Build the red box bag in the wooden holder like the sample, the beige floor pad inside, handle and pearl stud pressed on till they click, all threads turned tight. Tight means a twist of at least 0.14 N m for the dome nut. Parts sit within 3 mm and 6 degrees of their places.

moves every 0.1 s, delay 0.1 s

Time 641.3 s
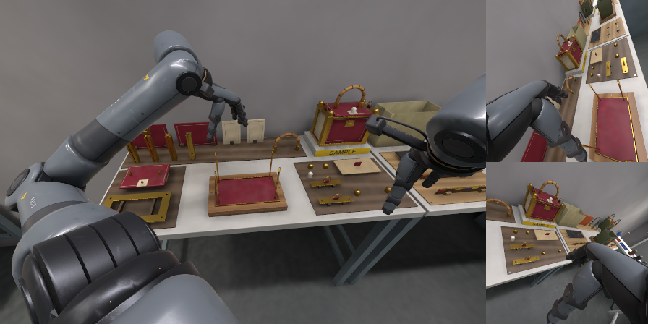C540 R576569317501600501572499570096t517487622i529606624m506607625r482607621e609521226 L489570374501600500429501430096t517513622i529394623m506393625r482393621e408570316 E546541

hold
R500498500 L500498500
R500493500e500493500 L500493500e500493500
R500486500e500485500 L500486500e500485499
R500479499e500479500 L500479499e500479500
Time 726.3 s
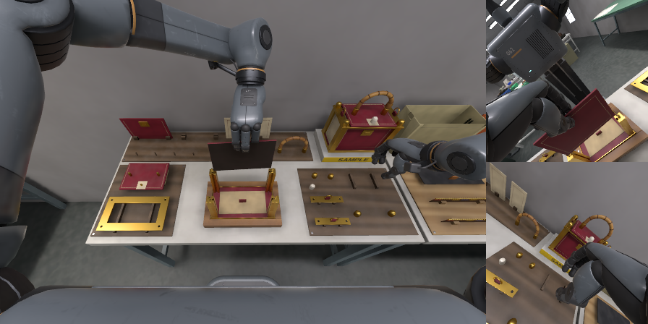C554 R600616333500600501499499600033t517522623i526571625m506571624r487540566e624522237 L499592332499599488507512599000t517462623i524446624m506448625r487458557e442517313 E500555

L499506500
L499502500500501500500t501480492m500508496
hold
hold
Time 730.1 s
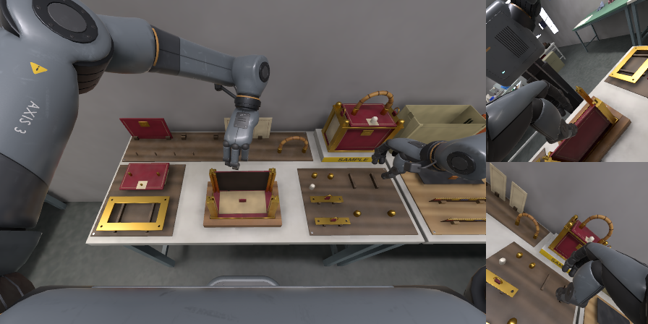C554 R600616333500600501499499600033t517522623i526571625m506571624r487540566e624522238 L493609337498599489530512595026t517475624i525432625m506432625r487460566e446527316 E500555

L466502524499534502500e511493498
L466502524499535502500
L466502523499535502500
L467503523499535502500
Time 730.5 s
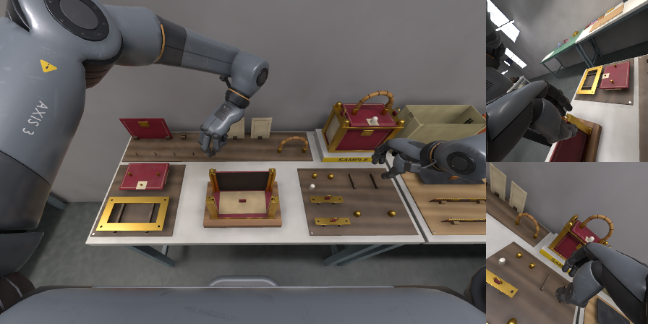C554 R600616333500600501499499600033t517522623i526571625m506571624r487540566e624522237 L479609347490599489571515568026t517475624i525432625m506432624r487460566e449525315 E500555

L466503524500535502500
L466503524500535502500
L466502523500535502500
L465502522500535503500e479486494
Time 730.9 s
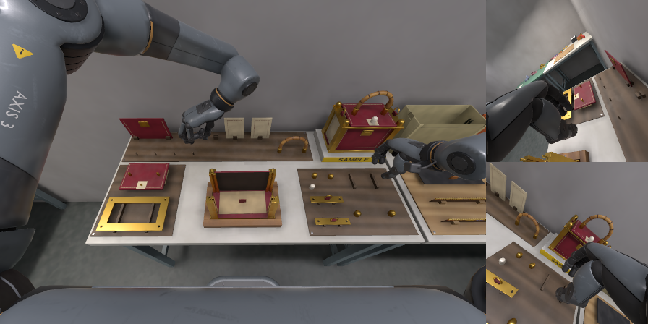C554 R600616333500600501499499600033t517522623i526571625m506571624r487540566e624522237 L464610357483598495595518525026t517475624i525432625m506432624r487460566e447520314 E500555

L465502523501535503500e468491494
L465503524501535502500e465491492
L465503523501535502500e461492490
L465503523501535502500e459493487
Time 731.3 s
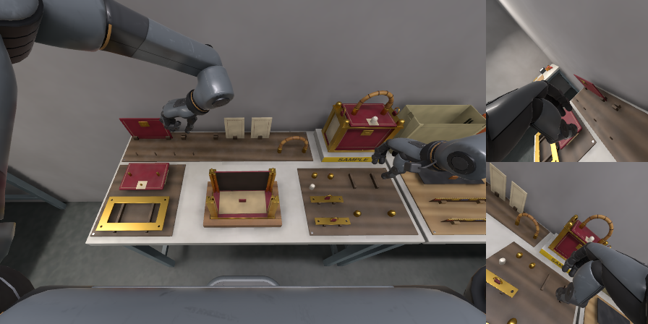C554 R600616333500600501499499600033t517522623i526571625m506571624r487540566e624522237 L449611367479598505594521475026t517475624i525432625m506432624r487460566e436515311 E500555

L465503523501535501500e456497484
L465503522501535501500e450502479
L465502522502535501500e449506476
L464502523503535501500e449510472
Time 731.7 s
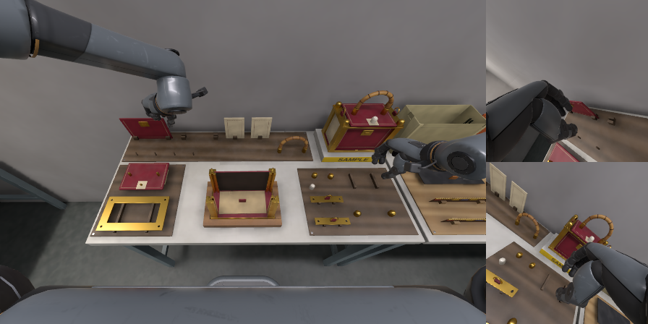C554 R600616333500600501499499600033t517522623i526571625m506571624r487540566e623522237 L434612378482597515569523432026t517475624i525432625m506432624r487460566e416513304 E500555

L464503523503535501500e456509471
L464503523502535501500e463512473
L465504522502534500500e467517475
L469510519502530500500e478519485
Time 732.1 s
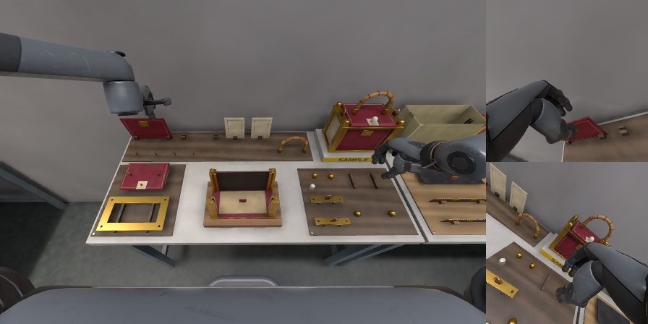C554 R600616333500600501499499600033t517522623i526571625m506571624r487540566e624522238 L420613388491597524527526407026t517475624i525432625m506432624r487460566e398517293 E500555

L474517515502524500500
L485521509502514500500
L494521504501506499500
L499513500
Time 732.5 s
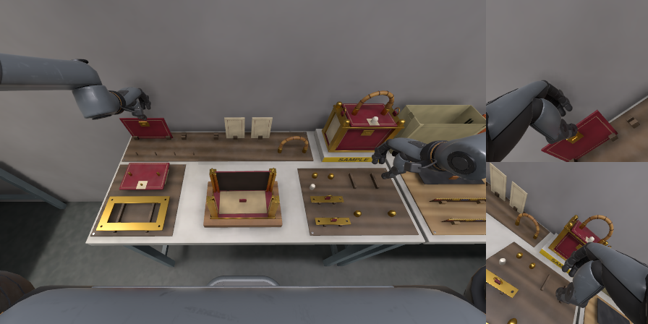C554 R600616333500600501499499600033t517522623i526571625m506571624r487540566e624522237 L411620393498596528499528404026t517475624i525432625m506432624r487460566e394524291 E500555

hold
hold
hold
L500508501t500496500i500502500m500502500
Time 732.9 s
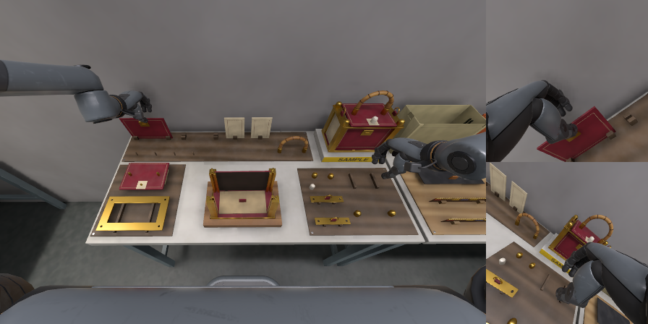C554 R600616333500600501499499600033t517522623i526571625m506571624r487540566e624522237 L411622394499596528499528404026t517475624i525432625m506432624r487460566e393526291 E500555

L500516501t500494500i500505500m500504500
L500519500t500494500
L500516500t500495500i500505500m500504500
L500509501t500495500i500505500m500504500
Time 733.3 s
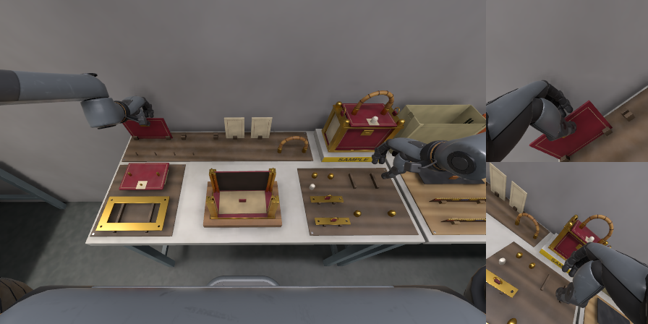C554 R600616333500600501499499600033t517522623i526571625m506571624r487540566e624522237 L411628393499596528499528404016t517469624i525436625m506436624r487460566e392531292 E500555

L500503503t500495500i500505500m500504500
L500499503t500495500i500505500m500504500
Lt500495500i500505500m500504500
Lt500495500i500505500m500504500
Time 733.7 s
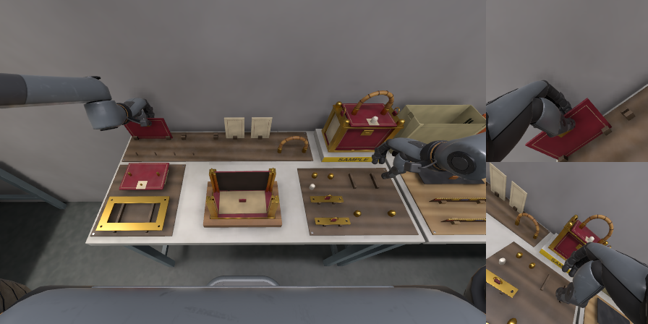C554 R600616333500600501499499600033t517522623i526571625m506571624r487540566e624522237 L411630394499596528499528404005t517463624i524442625m506441624r487460566e393533293 E500555

Lm500504500
Lt500500499i500500499m500505500
Lt500494498i500504499m500501499
Lt501485495i499507498m500503498r500500498
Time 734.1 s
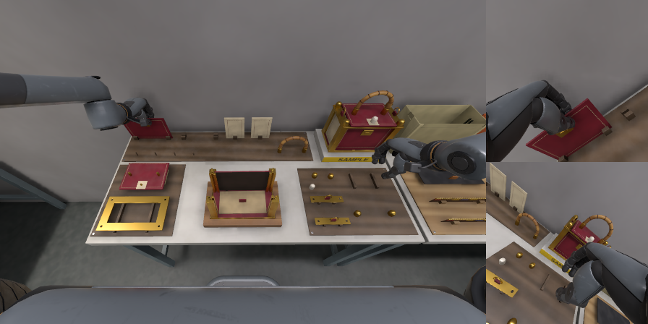C554 R600616333500600501499499600033t517522623i526571625m506571624r487540566e624522237 L411629395499596528499528404002t517463624i524444625m506445625r487460566e393533293 E500555

Lt502478492i499510496m500506496r500500497
Lt503479492i499511496m500508496
Li499512495m500509495r500500497
L500498500r500500497
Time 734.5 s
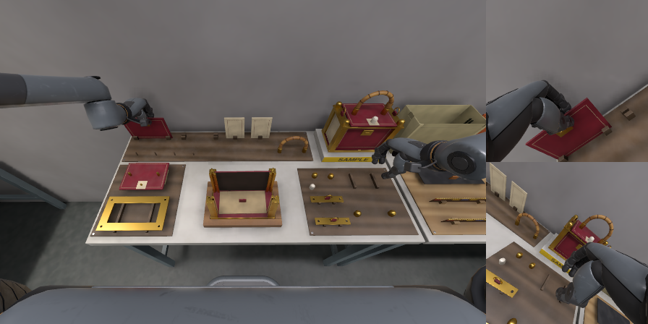C554 R600616333500600501499499600033t517522623i526571625m506571624r487540566e624522237 L411630394499596528499528404000t516460624i524444625m506444624r487460564e393533293 E500555

L500494500r500500497
L500486499m500508496r500500497
L501478497
L507466492r500499497
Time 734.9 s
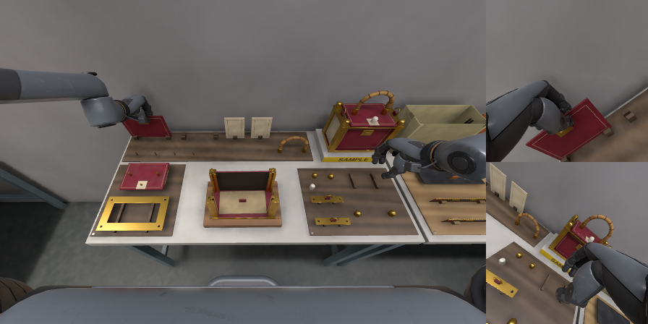C554 R600616333500600501499499600033t517522623i526571625m506571624r487540566e624522237 L411626394499596528499528404000t516460624i524445625m506444624r487460560e393531292 E500555

L515460485
L527466474498500500500e489480477
L537476466r500499499e488488477
L542481463497500500500e490492480
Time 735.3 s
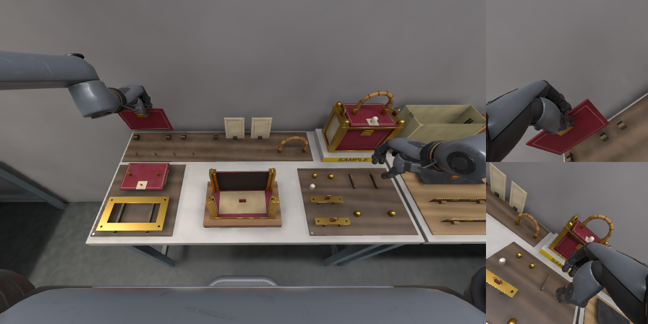C554 R600617333500600501499499600033t517522623i526571625m506571624r487540566e624522238 L419612386499596527499527404000t516460624i524445625m506444624r487459557e390521285 E500555

L543483463e494492485
L543484463498500500500
L544484463497501500500
L543484463
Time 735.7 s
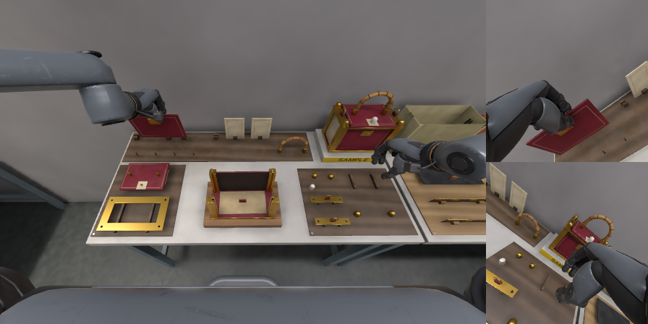C554 R600617333500600501499499600033t517522623i526571625m506571624r487540566e624522238 L437604370499597524499524403000t516460624i524445625m506444624r487458557e387518278 E500555

L543484463498500500500
L542484464498500500500
L543484464497500500500e512487508
L543485464e516484512
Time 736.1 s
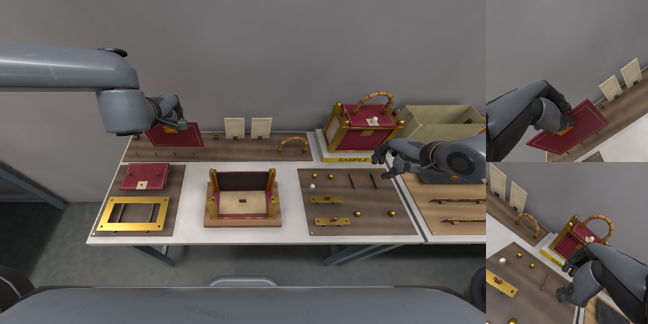C554 R600617333500600501499499600033t517522623i526571625m506571624r487540566e624522238 L456597354499598522499522402000t516460624i524445625m506444624r487458557e388514277 E500555

L543484463498501500500
L543484464498501500500
L542484464497500500500
L542484464497500500500
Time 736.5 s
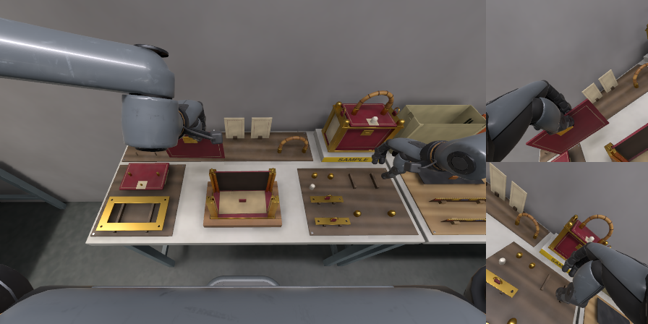C554 R600616333500600501499499600033t517522623i526571625m506571624r487540566e624522238 L475590339499598519499519402000t516460624i524445625m506444624r487458557e396507283 E500555

L543484463
L543485463498501500500e542479518
L542485464498501500500
L539487466498500500500
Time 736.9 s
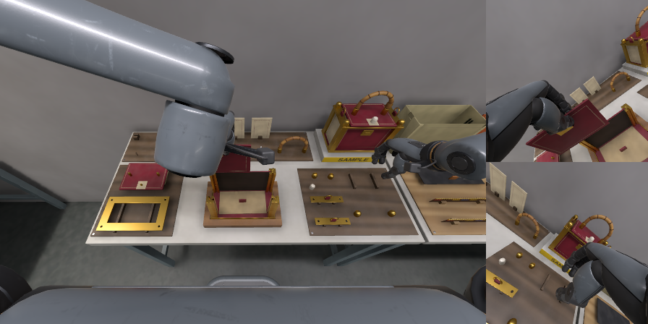C554 R600616333500600501499499600033t517522623i526571625m506571624r487540566e624522237 L493584323500599516498516401000t516460624i524445625m506444624r487458557e411500292 E500555

L535493470498500500500
L525505479498500500500
L515516488
L506521495
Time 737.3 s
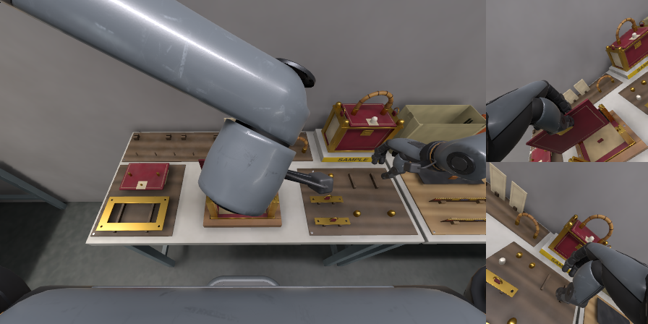C554 R600617333500600501499499600033t517522623i526571625m506571624r487540566e623522238 L506583311499599514499514401000t516460624i524445625m506444624r487458557e429495298 E500555

L501519498
L499511499
L500504500
L500500500
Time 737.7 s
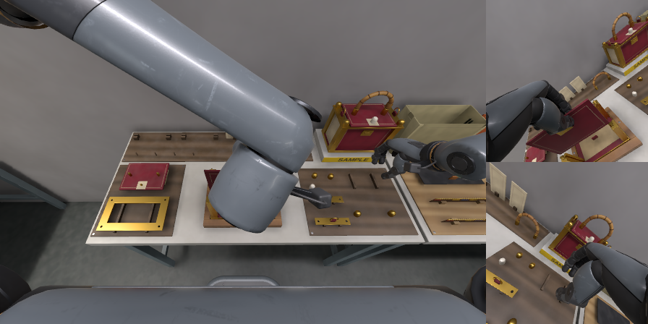C554 R600617333500600501499499600033t517522623i526571625m506571624r487540566e624522237 L507590310499599514498514401000t516460624i524445625m506444624r487458557e436498301 E500555

Lt505480492r500499500
hold
hold
L499502500
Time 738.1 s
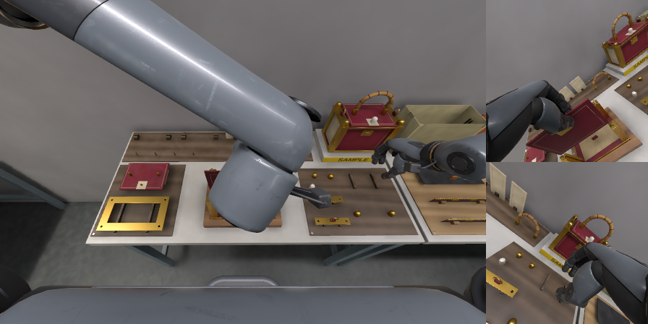C554 R600617333500600501499499600033t517522623i526571625m506571624r487540566e624522237 L507590310499599514498514401000t517460624i524445625m506444624r486457557e436498301 E500555

L499505500
L500507500500499501500
L500506500
L500506500499498500500
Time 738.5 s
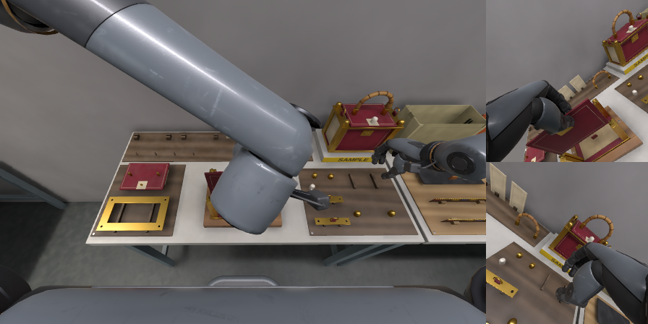C554 R600616333500600501499499600033t517522623i526571625m506571624r487540566e624522238 L507592310499599514499514401000t517460624i524445625m506445624r486457557e437498302 E500555

L500506500
L500507500500499500500
L500507500
L500508500
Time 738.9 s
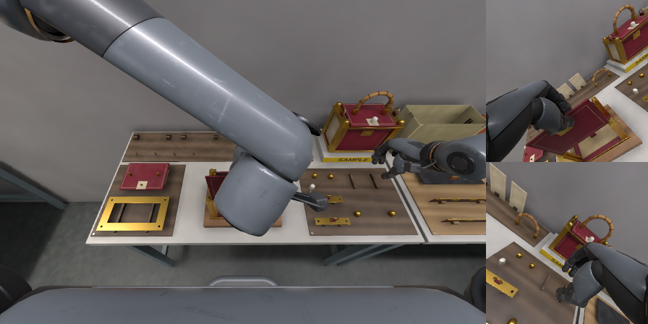C554 R600616333500600501499499600033t517522623i526571625m506571624r487540566e624522238 L507595311498599513501513401000t517460624i524445625m506445624r486457557e439500304 E500555

L500507500
L500505500
hold
hold
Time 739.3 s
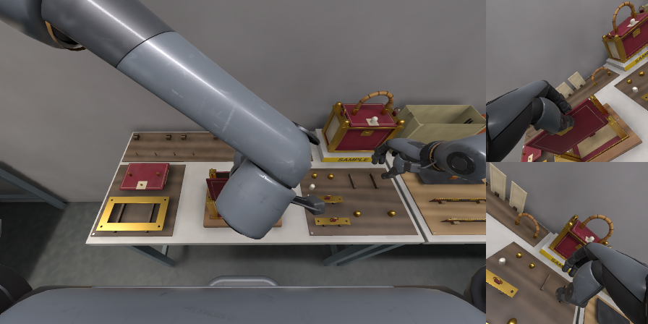C554 R600617333500600501499499600033t517522623i526571625m506571624r487540566e624522237 L507598311498599513501513401000t517460624i524445625m506445624r486457557e441501305 E500555

hold
L500509499e507502502
L500520499
L500529500
L500533500
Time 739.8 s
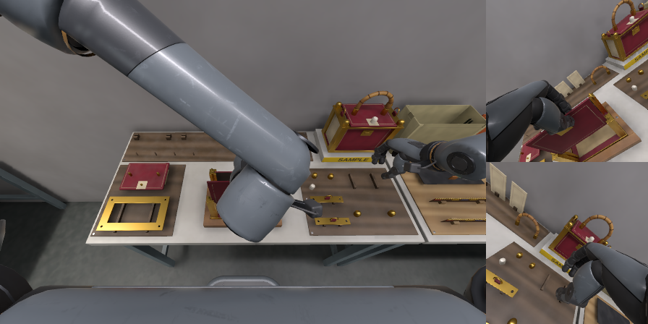C554 R600616333500600501499499600033t517522623i526571625m506571624r487540566e624522238 L507602311498599513501513401000t517460624i524445625m506445624r486457557e444503306 E500555

L499535500
L499534500
L500530499
L500525499
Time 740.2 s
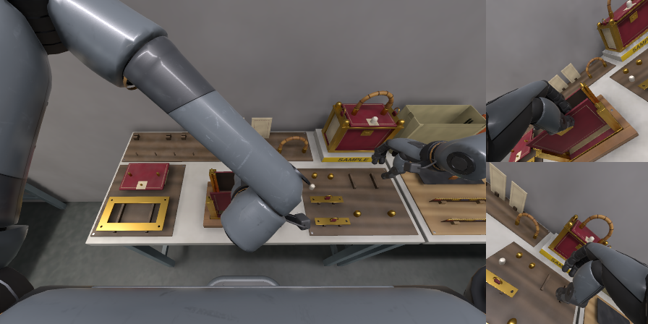C554 R600616333500600501499499600033t517522623i526571625m506571624r487540566e624522237 L507617311498599513501513401000t517460624i524445625m506445624r486457557e451512311 E500555

L500518499
L500512500t503480492m500508496
L500506500
hold
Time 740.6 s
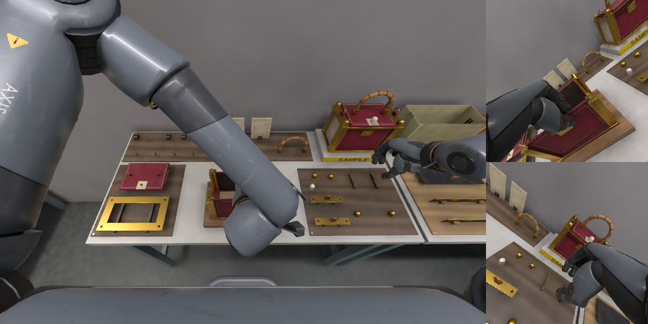C554 R600616333500600501499499600033t517522623i526571625m506571624r487540566e624522237 L507625311498599513501513401000t517460624i524445625m506445624r486457557e455519313 E500555

hold
Lt502490497i500506498m500504498
Lt500499500i500501500m500501500
Lt500501500i500499500m500499500
Lt500501500i500498500m500498500
Lt500501500i500498500m500498500
L499499500t500502500i500497500m500497500
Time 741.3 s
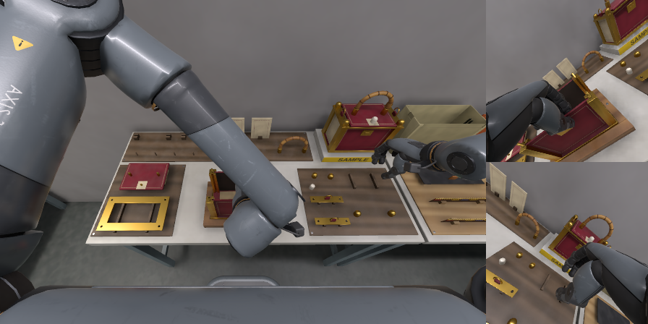C554 R600616333500600501499499600033t517522623i526571625m506571624r487540566e624522238 L507625311499599513501513401003t516462624i524443625m506443624r486457557e456519313 E500555

L499490500t500509499i501492499m500492500r500501504
L500479501t500512499i501490499m500489500r500501505
L499467505i501492500m500492500r500501505
L497461514m500497500r500501505
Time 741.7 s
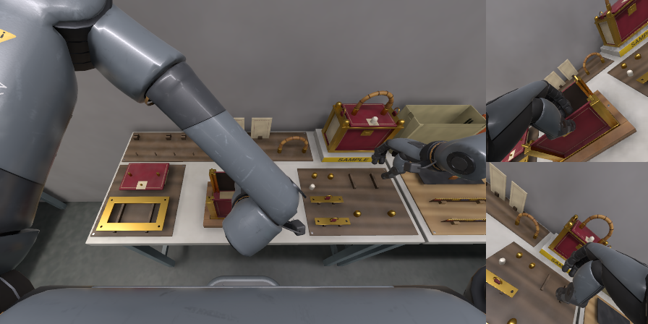C554 R600617333500600501499499600033t517522623i526571625m506571624r487540566e624522237 L507621311499599513501513401017t516469624i525436624m506435624r487458560e453516312 E500555

L495472530501501500500r500501504
L493488546503501500500r500501504
L491499555503500500500
L491502557503500500500
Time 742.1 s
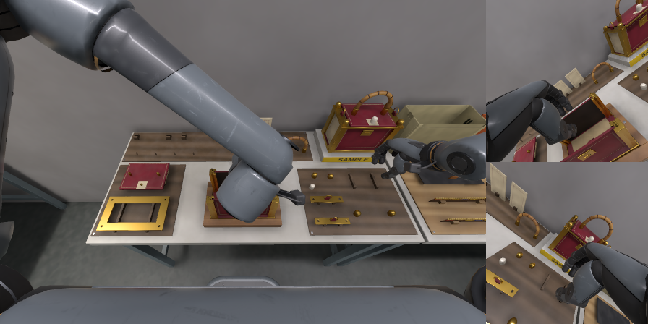C554 R600616333500600501499499600033t517522623i526571625m506571624r487540566e624522238 L505610323499599515500515401026t516474623i525432625m506432624r487459566e442507309 E500555

L491503556503500500500
L491503555503500500500
L491503555504500499500
L491504555504500499500
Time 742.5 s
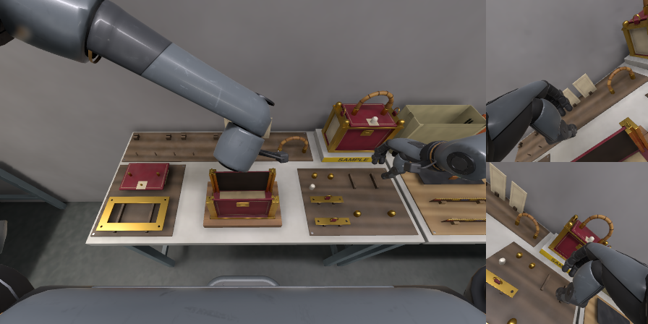C554 R600616333500600501499499600033t517522623i526571625m506571624r487540566e624522238 L501611347498598519500519402026t516475623i525432625m506432624r487460567e435510309 E500555

L491504555503500500500e499510504
L491503555503500500500e502511505
L492503555504501500500e503513506
L492505554504501499500
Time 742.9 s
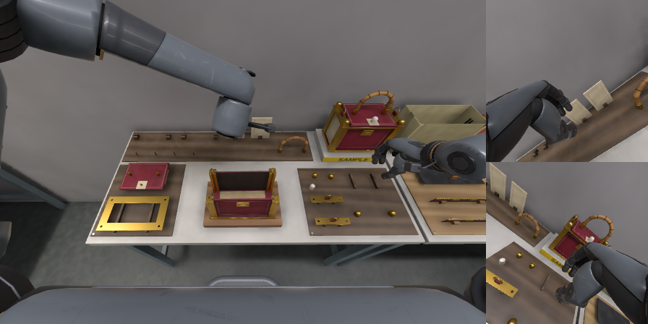C554 R600616333500600501499499600033t517522623i526571625m506571624r487540566e624522237 L497612371498597523500523403026t516475623i525432625m506432624r487460567e434514311 E500555

L493512548503500499500
L494519539502500500500
L497522523502500500500
L500520508
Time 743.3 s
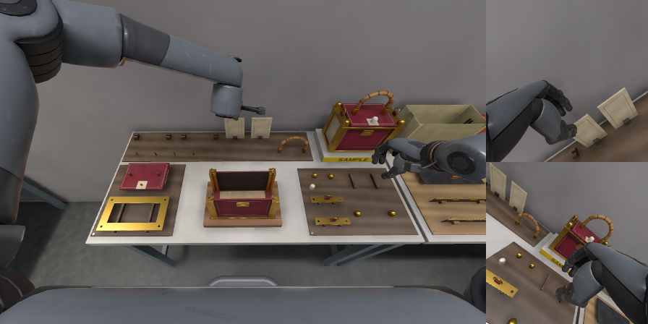C554 R600616333500600501499499600033t517522623i526571625m506571624r487540566e624522237 L494617392498596527499527404026t516475623i525432625m506432624r487460567e436523314 E500555

L501512500
hold
hold
hold
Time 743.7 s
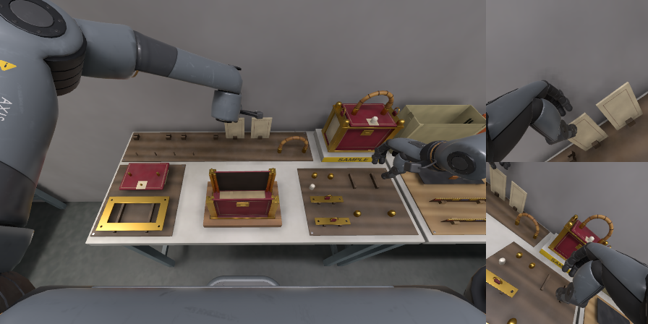C554 R600616333500600501499499600033t517522623i526571625m506571624r487540566e624522237 L493622394499596528499528404026t516475623i525432625m506432624r487460567e438527316 E500555

L501508500t500498500i500503500m500502500
L502515500t500496500i500505500m500504500
L501517500i499505500m500504500
L500515500t500496500i499505500m500504500
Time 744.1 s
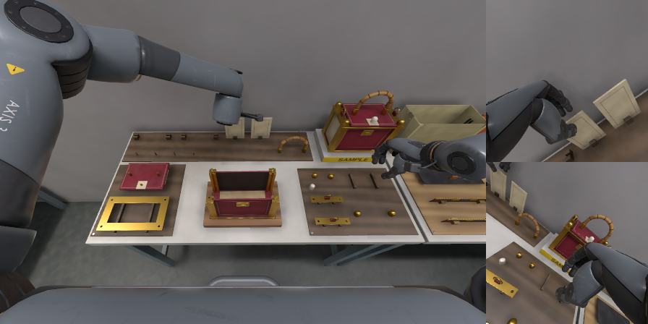C554 R600616333500600501499499600033t517522623i526571625m506571624r487540566e624522237 L494625394499596528499528404022t516473623i525434625m506434624r487460567e439530316 E500555

L500509501i499505500m500504501
L500503503t500497501i499506500m500504501
Lt500497500i499506500m500505500
Lt500496500i499506499m500506499
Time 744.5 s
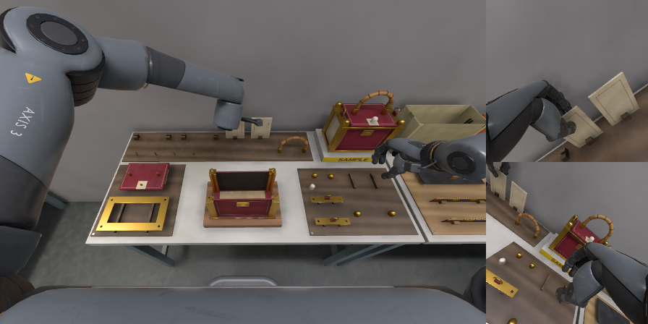C554 R600616333500600501499499600033t517522623i526571625m506571624r487540566e624522237 L494629395499596528499528404013t516469623i525441625m506439625r487460567e440533317 E500555

Lt500495500i499506500m500506500
Lt500495500m500505500
Lt500495500m500505500
Lt501494498i500505498m500502498r500500499
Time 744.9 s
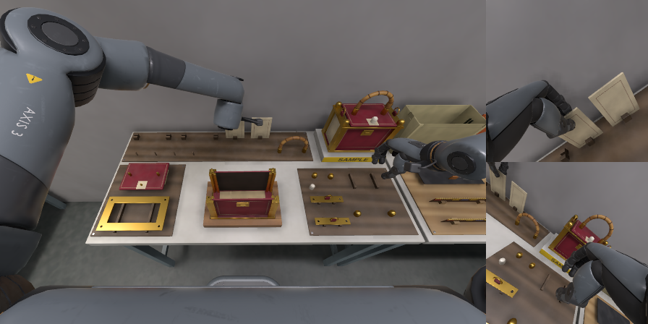C554 R600616333500600501499499600033t517522623i526571625m506571624r487540566e624522237 L494629395499596528499528404002t516465624i524447626m506446625r487460567e440533317 E500555

Lt502487495i499508496m500505496r500500497
Lt503480492i499511495m500507495
Lr500500497
Li499512495m500508496r500500497
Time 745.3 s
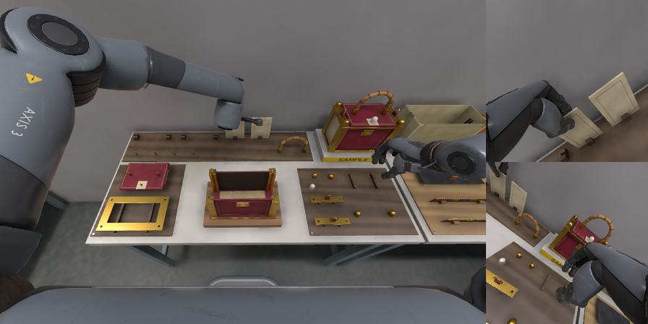C554 R600616333500600501499499600033t517522623i526571625m506571624r487540566e624522237 L494629395499596528499528404000t517463623i524448625m506447624r487460564e440533317 E500555

L500498500r500500497
L500495500r500500497
L499487499
L500479497r500499497
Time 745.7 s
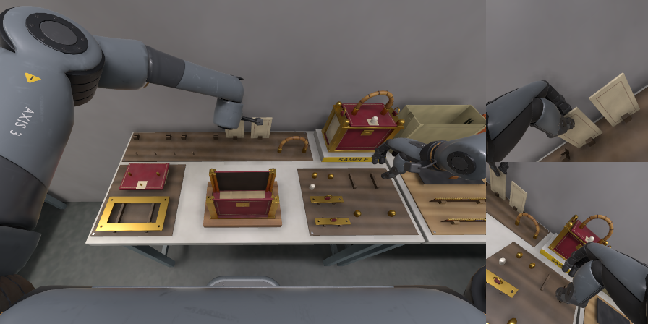C554 R600616333500600501499499600033t517522623i526571625m506571624r487540566e624522237 L494628395499596528499528404000t516463623i524448625m506447624r487460561e440532317 E500555

L502468493500498500500
L505460487500493500500
L511462474499484500500m500507497r500499498
L516469461497476499500
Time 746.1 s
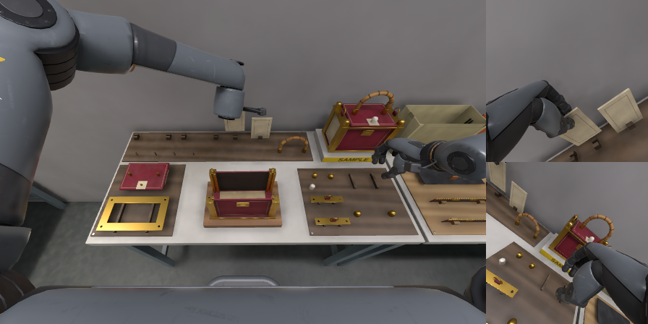C554 R600616333500600501499499600033t517522623i526571625m506571624r487540566e624522237 L495616392498596528504528404000t516463623i524448625m506447624r487459558e438523314 E500555

L519474455496472499500e527483496
L520476454496470500500
L520476453497470500500
L520476452497470499500
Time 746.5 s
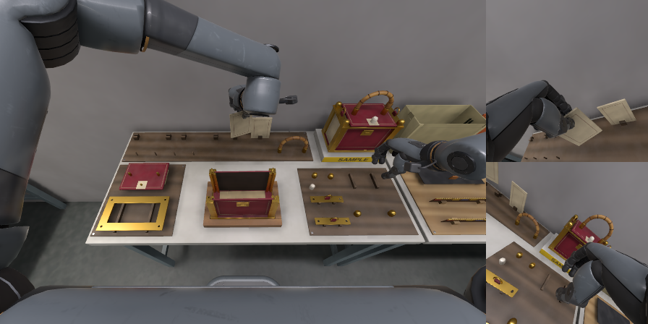C554 R600616333500600501499499600033t517522623i526571625m506571624r487540566e624522237 L502604374490597522540524412000t516463623i524448625m506447624r486458556e447516313 E500555

L520476453497469499500
L520477453497469499500
L520477454498470498500e530495492
L519477454498470498500e532487486
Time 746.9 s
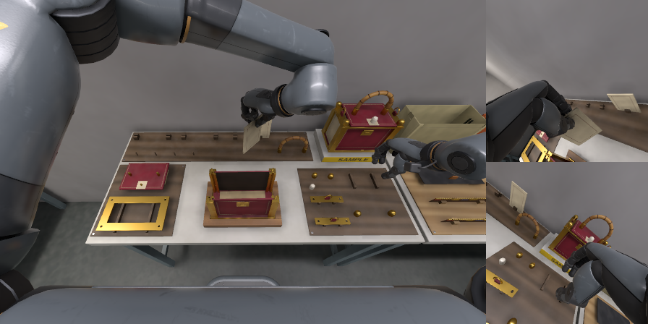C554 R600616333500600501499499600033t517522623i526571625m506571624r487540566e624522237 L510593354485598513575520437000t516463623i524448625m506447624r486458556e459514311 E500555

L519477454498470498500e532482481
L518478455498471498500e529482479
L516482460499474498500e523487483
L514489467499478498500e514497492
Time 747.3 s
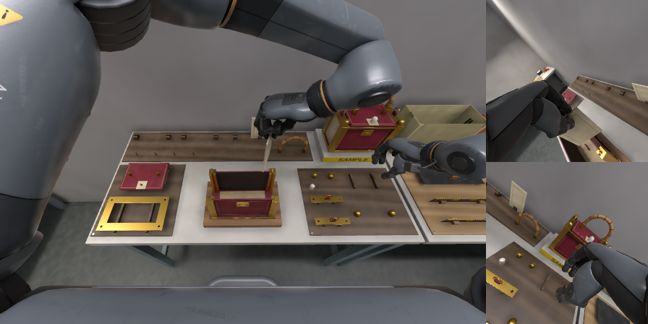C554 R600616333500600501499499600033t517522623i526571625m506571624r487540566e624522237 L518584334484599505595516474000t516463623i524448625m506447624r486458556e472507304 E500555

L509504478499485498500e507509502
L505517488499491499500e504515506
L502521495
L501518498
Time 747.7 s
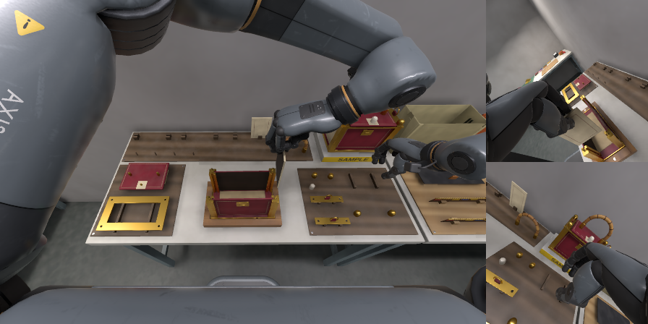C554 R600616333500600501499499600033t517522623i526571625m506571624r487540566e624522237 L522584324486599501599514497000t516463623i524448625m506447624r486458556e476509303 E500555

L500511499
L500504499
hold
hold
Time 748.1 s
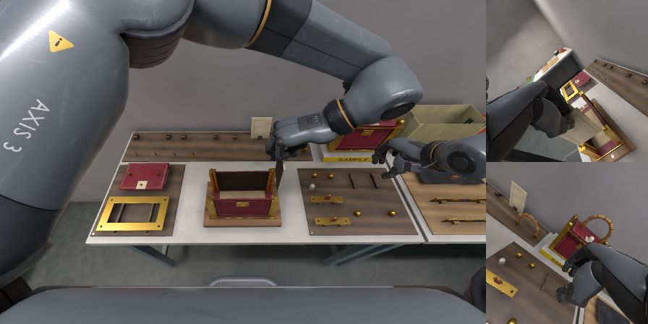C554 R600616333500600501499499600033t517522623i526571625m506571624r487540566e623522237 L523590323486599500599514498000t516463623i524448625m506447624r486458556e477512304 E500555

L499504501500499500500
L498508502500498501500
L498510502499497501500
L499509502499498501500
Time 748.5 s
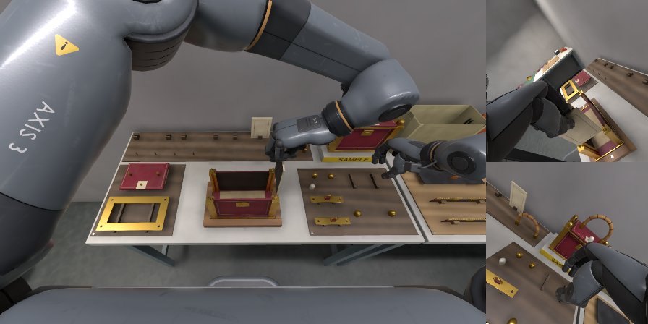C554 R600616333500600501499499600033t517522623i526571625m506571624r487540566e624522237 L522591324486599500599514499000t516463623i524448625m506447624r486458556e478513304 E500555

L499506501
hold
L500500500
hold
